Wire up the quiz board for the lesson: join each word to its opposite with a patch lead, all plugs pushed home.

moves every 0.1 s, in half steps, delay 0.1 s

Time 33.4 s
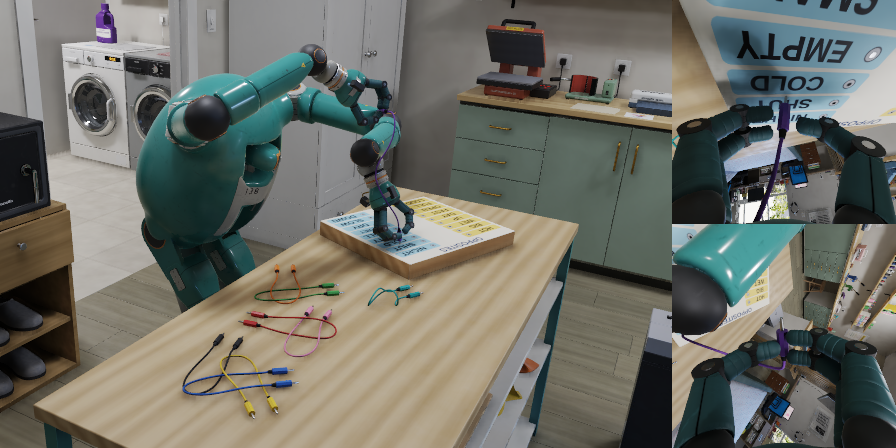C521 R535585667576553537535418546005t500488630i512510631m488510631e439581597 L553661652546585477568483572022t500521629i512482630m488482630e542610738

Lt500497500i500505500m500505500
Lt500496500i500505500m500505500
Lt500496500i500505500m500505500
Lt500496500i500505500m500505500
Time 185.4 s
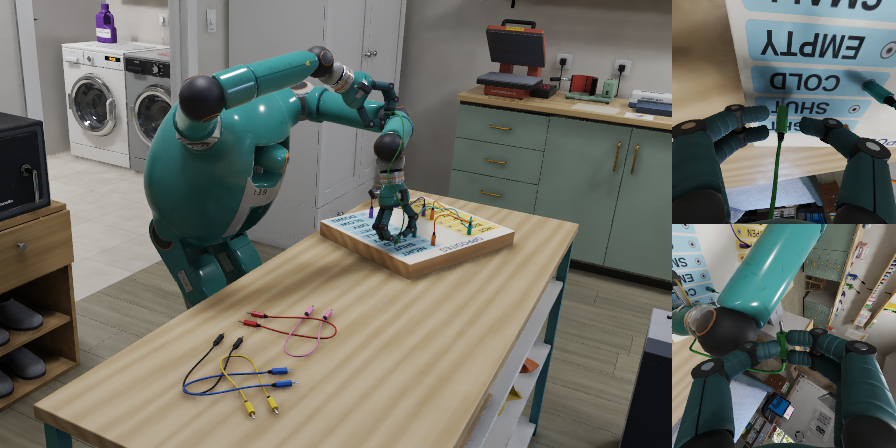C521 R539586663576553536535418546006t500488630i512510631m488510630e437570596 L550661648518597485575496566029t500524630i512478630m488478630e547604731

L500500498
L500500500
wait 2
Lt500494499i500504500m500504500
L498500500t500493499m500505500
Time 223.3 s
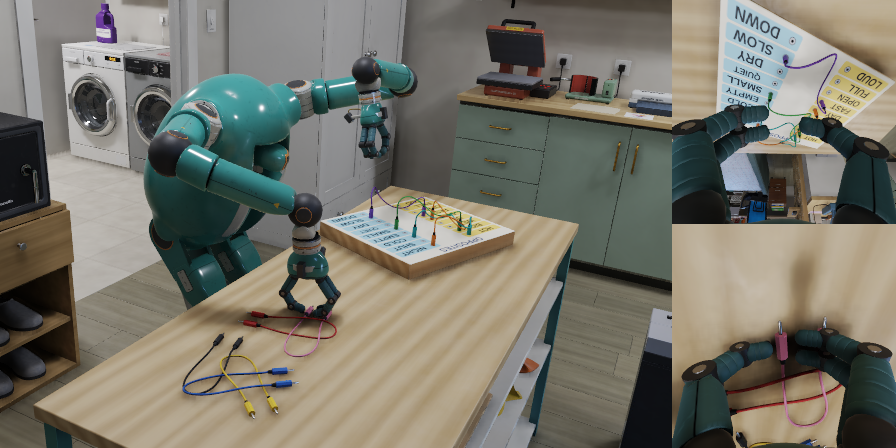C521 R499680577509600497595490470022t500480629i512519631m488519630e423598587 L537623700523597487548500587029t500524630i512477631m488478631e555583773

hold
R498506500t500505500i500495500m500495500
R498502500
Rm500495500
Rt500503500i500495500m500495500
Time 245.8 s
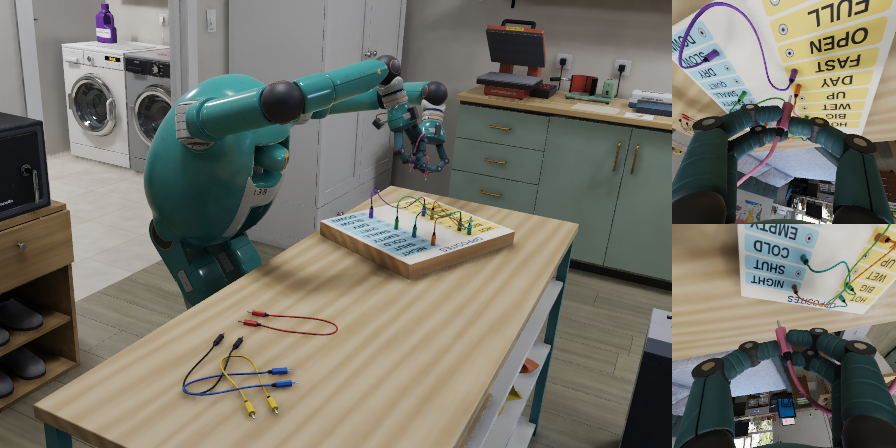C521 R558616656539591486553491585002t500488630i512510632m488504629e477574618 L573638719497589454593520532001t500512630i512490632m488497629e547600811

R540606515504480486500 L491568489
R531602512504484488500 L495564477
R523596511503486490500 L498552486
R515586508501488490500m500499499 L499536494e503510496
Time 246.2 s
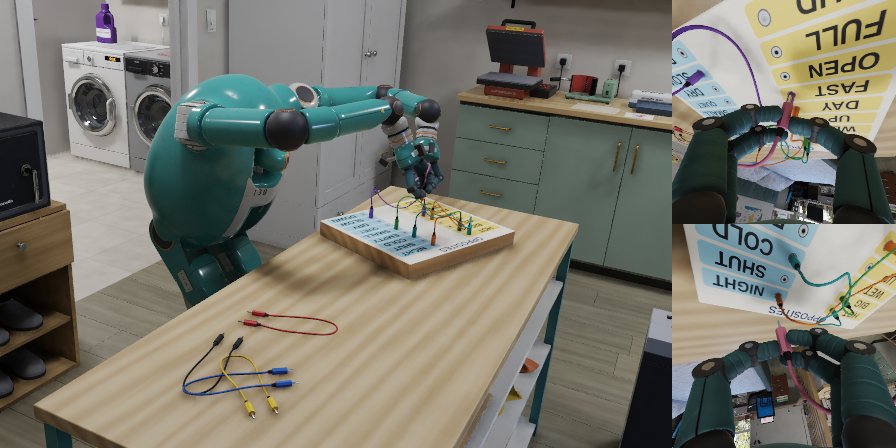C521 R566638659547588495540484590001t500488630i512510632m488503629e479588616 L572651718497589454593519532001t500512630i512490632m488497629e545604814

R509576505501490492500t500506497i500492497m500499500 L500522498
R506558503501494496500m500499500
R504546501501496496500i500492496
R502530500 L500502500
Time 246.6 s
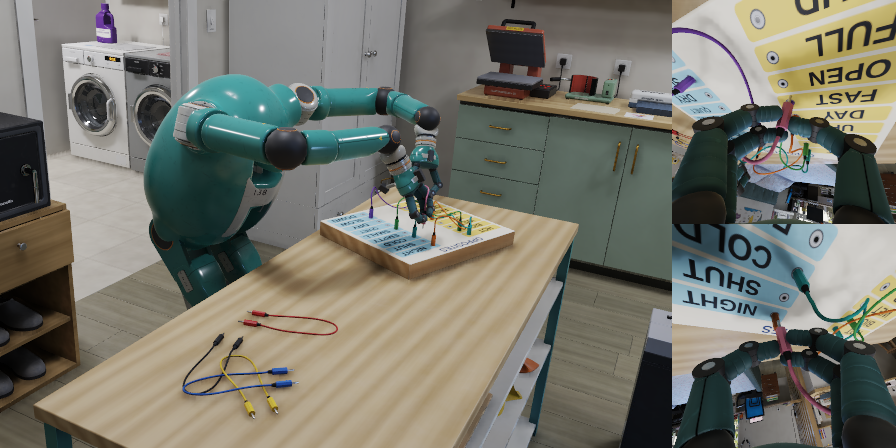C521 R568653661552586498533482593001t500488630i512510632m488503629e479599614 L572655718497589454593519532001t500512630i512490632m488497629e545605814

R500518500500498498500e500502500
Re500496500 L500500500
hold
R498502498
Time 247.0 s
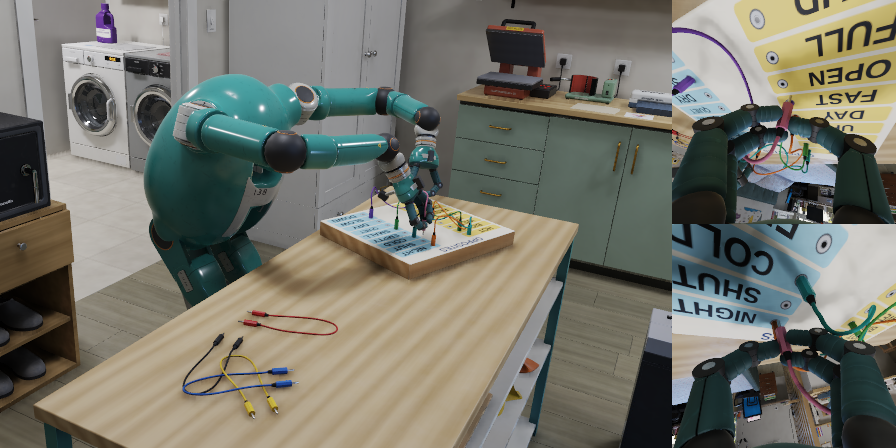C521 R568656661553585499532481593001t500488630i512510632m488503629e479601614 L572655718497589454593519532001t500512630i512490632m488497629e545605814

hold
R500500500
hold
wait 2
R498510500502500500500 L500502502494500499500
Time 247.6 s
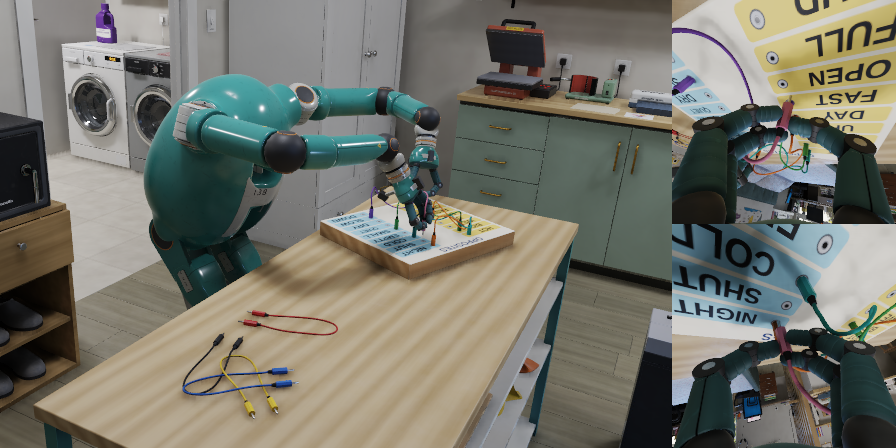C521 R568656661553585499532481593001t500488630i512510632m488503629e479601614 L572655718497589454593519532001t500512630i512490632m488497629e545606814

R498520500504500499500 L500504502486500498500
R499522504 L502506502482498500500
R503516510502500498500 L502506502480498499500
R506510517 L500508502482498500500
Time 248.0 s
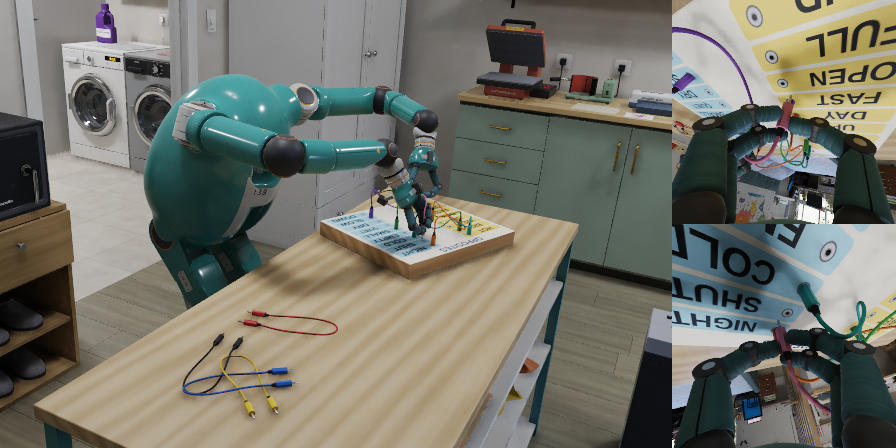C521 R568660661554584501532479593001t500488630i512510632m488503629e479603613 L572656718498584446593522530001t500512630i512490632m488497629e543606817

R506502517 L500510502486498498500
R504498513 L496514499
L490514497498500500500
L483508494
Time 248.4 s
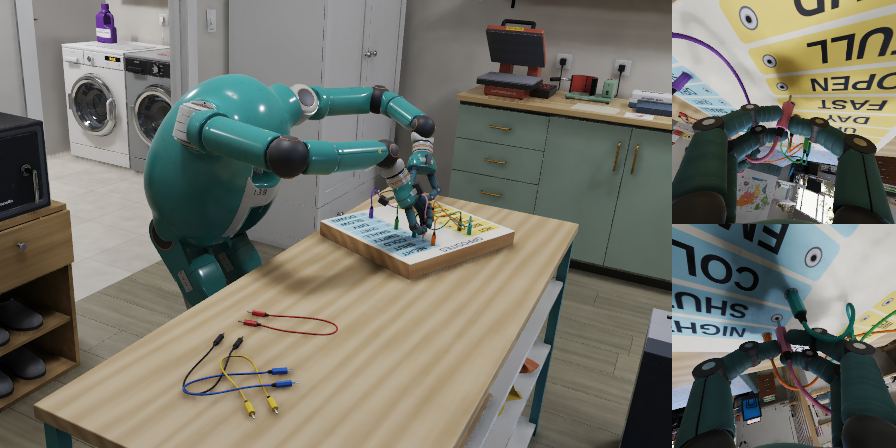C521 R569660664554584501531479592001t500488630i512510632m488503629e480604615 L572658718500579439593523529001t500512630i512490632m488497629e540606821

L481502493
hold
hold
L500500500
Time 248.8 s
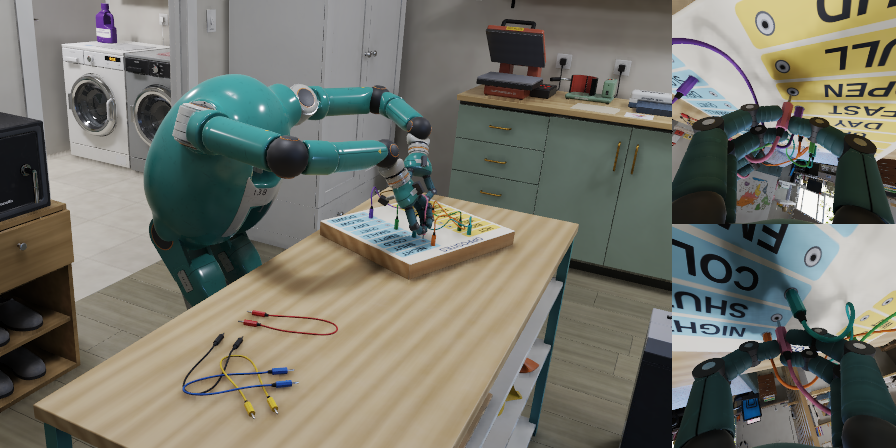C521 R569660664554584501531479592001t500488630i512510632m488503629e480604615 L568659717499579439593523529001t500512630i512490632m488497629e540606821

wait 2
R498504498498500498500 L500504502
R498506498499500496500 L500506502
R500508500 L500508502
R500508500 L500508500
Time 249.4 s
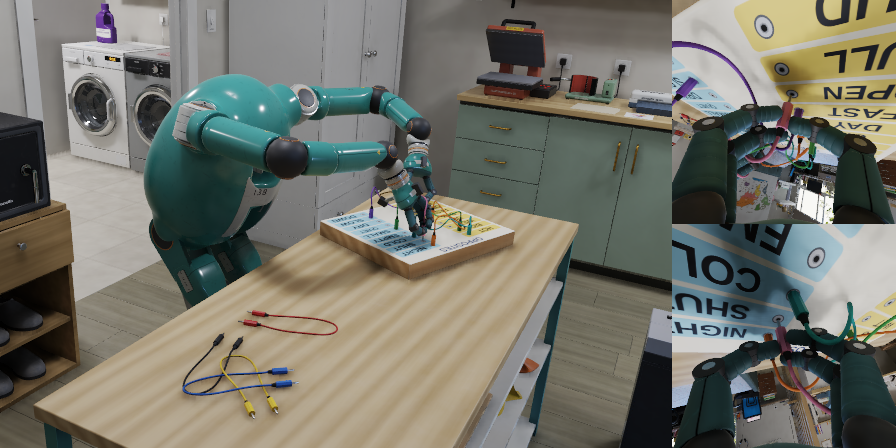C521 R569661664555583501531479593001t500488630i512510632m488503629e480604615 L568660717499579439593524529001t500512630i512490632m488497629e540606821

hold
hold
L500502500
hold
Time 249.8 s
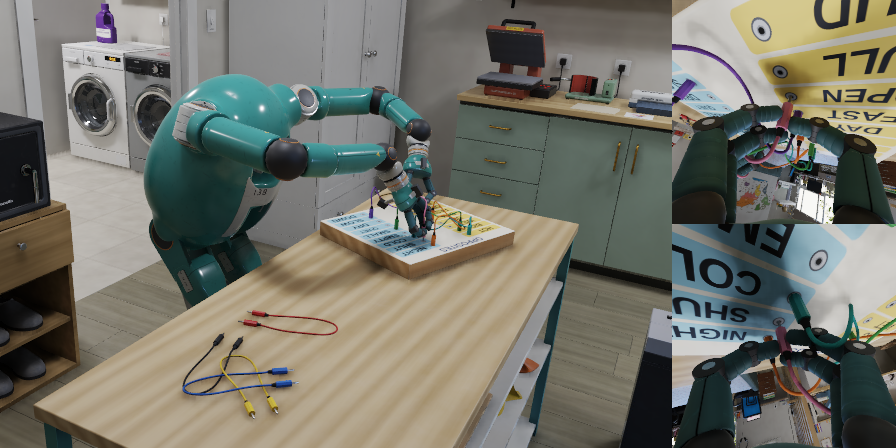C521 R569662664555583501531479593001t500488630i512510632m488503629e480605615 L568661717499579439593523529001t500512630i512490632m488497629e540607821

Lt500494496m500502499
Lt500495497i500507497m500501500
hold
hold
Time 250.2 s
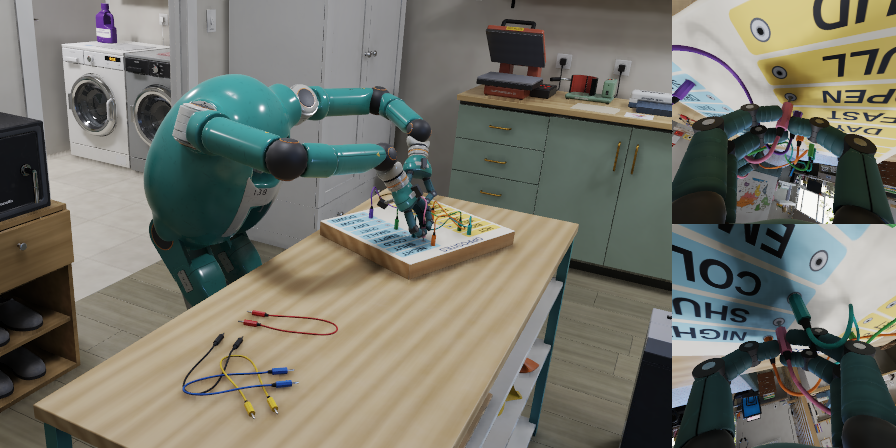C521 R569662664555583501531479593001t500488630i512510632m488503629e480605615 L568661717499579439593523529001t500512630i512490632m488497629e540607821

Rt500510494i500489494m500497498 Lt500491495i500510495m500504498
R500502500t500515490i500485491m500493495 Lt500486491i500514492m500508495
R500504500t500516488i500483490m500491494 L500504500t500484489i500516490m500509494
R500508500t500516488 L498508500i500517490
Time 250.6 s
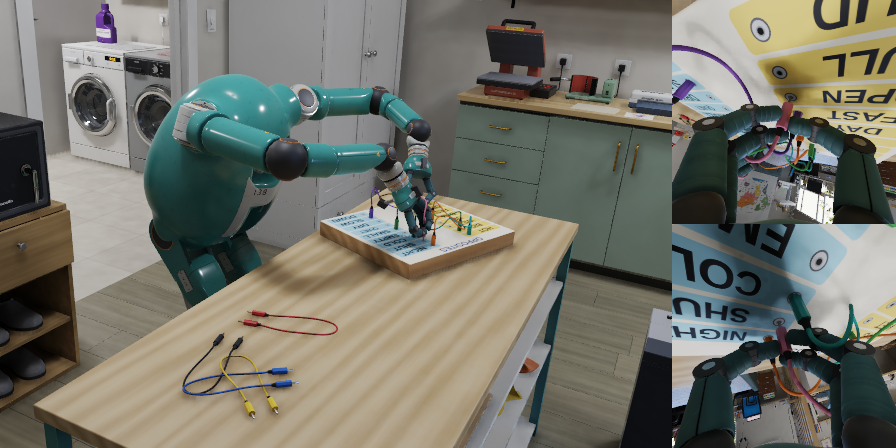C521 R569662664555583501531479593000t500489630i512511632m488501628e480605615 L568661717499579439593523529000t500511630i512490632m488499628e540607821

R502510500t500516488 L498510500t500483488i500519489m500505497
R502512500t500518487i500480488m500493496 L498510500t500481486i500521487m500506496
R500512500t500520485i500478486m500492494 L498512498t500480484i500522485m500507495
R500512500t500521483i500477485m500491493 L498512498t500479483i500524484m500508494
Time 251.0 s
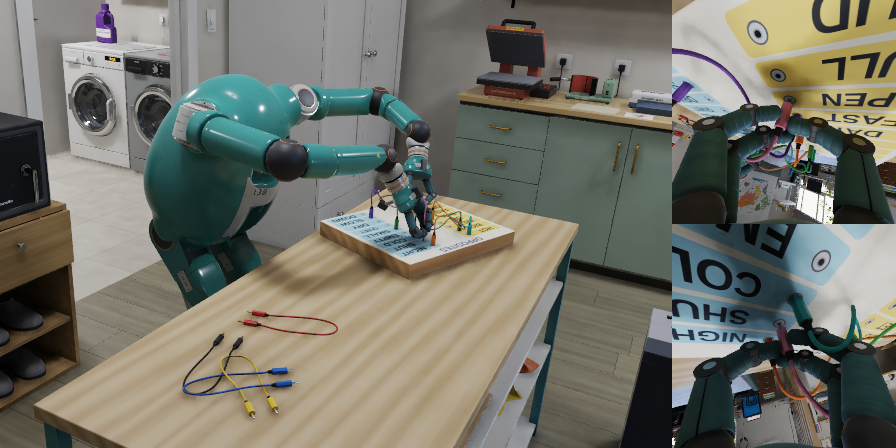C521 R569663664556583501531478593000t500490630i512511633m488498627e480606615 L568662717500579439593523529000t500511630i512490632m488502627e540608821

R500510502t500521483i500476485m500491493 Li500523484m500510492
Lt500480484
hold
hold
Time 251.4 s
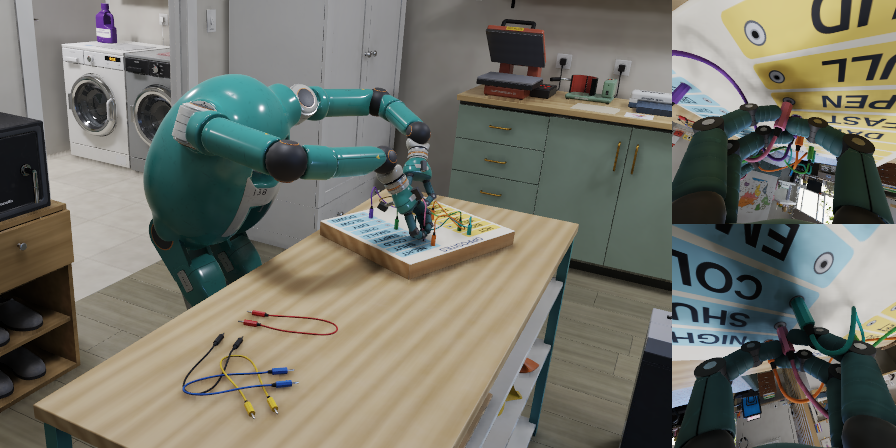C521 R569664664556583501531479593000t500490630i512511633m488498627e480606615 L569663717500579439593523529000t500510629i512489632m488503627e540608821

hold
Rt500519485i500478486m500493494 Lt500489493i500513494m500505497
Rt500509492i500488492m500503499 Lt500499500i500501500m500501500
Rt500497499i500501497m500515503 Lt500502500i500499500m500498500
Rt500492501i500505498m500517504 Lt500503500i500497500m500497500
Rt500491501i500505498m500518504 Lt500504500i500496500m500495500
